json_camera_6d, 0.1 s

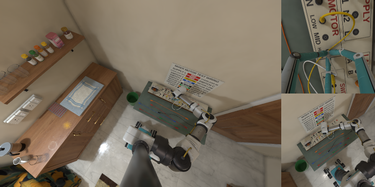R 435 74 1248, 3 37 93, 92 -37 12, 6, tips 0 -8 198, 9 5 199, -9 6 200. Base. Camera 1991, 0 -42 -91
{"arm": {"position": [0.435, 0.074, 1.248], "rotation": [-0.389, -0.852, 0.351, 0.921, -0.371, 0.121], "gripper": 0.006, "thumb": [0.000, -0.008, 0.198], "index": [0.009, 0.005, 0.199], "middle": [-0.009, 0.006, 0.200]}, "base": [0.000, 0.000, 0.000]}

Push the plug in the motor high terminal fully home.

{"arm": {"position": [0.434, 0.076, 1.249], "rotation": [-0.390, -0.850, 0.353, 0.921, -0.371, 0.123], "gripper": 0.018, "thumb": [0.000, -0.017, 0.199], "index": [0.014, 0.008, 0.199], "middle": [-0.014, 0.008, 0.199]}, "base": [0.000, 0.000, 0.000]}
